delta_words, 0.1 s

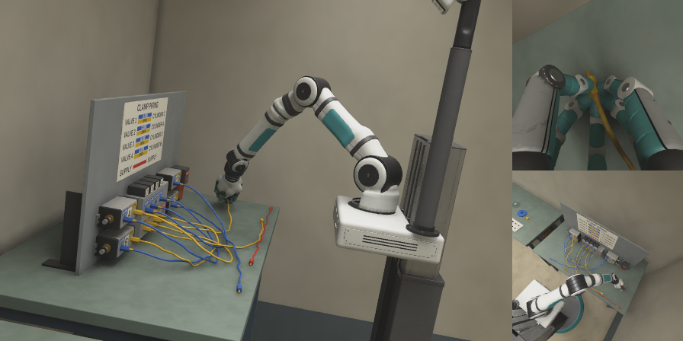R -48 535 2108, -11 78 62, 14 63 -76, 8, tips 0 -21 143, 12 -4 146, 6 5 144, -5 5 144, -11 -4 147. Base. Camera 565, 3 19 98, 99 -15 0

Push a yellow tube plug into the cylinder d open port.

R right 0 close 3t500502499i481506487m491490491r509490492l520507486 B500500500
